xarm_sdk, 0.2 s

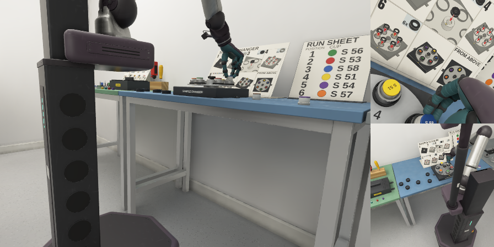R 544 -62 918, 0 0 -100, 99 -12 0, 21, tips 15 28 124, 24 64 125, 6 64 125, -10 43 56, -22 42 51. Base. Camera -217 -698 861, 62 77 -17, 78 -62 3
arm.set_servo_cartesian([543.7, -62.5, 917.9, -179.9, -0.2, 82.9])
arm.set_gripper_position(182)
arm.move_thumb(14.8, 28.2, 123.7)
arm.move_index(23.9, 63.5, 124.8)
arm.move_middle(6.0, 64.1, 125.0)
arm.move_ring(-9.8, 43.1, 56.1)
arm.move_little(-21.5, 41.6, 51.2)
base.move(0.0, 0.0, 0.0)

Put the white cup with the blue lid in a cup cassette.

arm.set_servo_cartesian([543.4, -62.6, 907.6, -179.9, -0.2, 82.9])
arm.set_gripper_position(52)
arm.move_thumb(16.8, 47.7, 117.7)
arm.move_index(22.7, 55.0, 122.1)
arm.move_middle(5.7, 54.1, 121.0)
arm.move_ring(-9.9, 43.4, 56.0)
arm.move_little(-21.2, 41.6, 51.2)
base.move(-0.1, 0.0, 0.0)
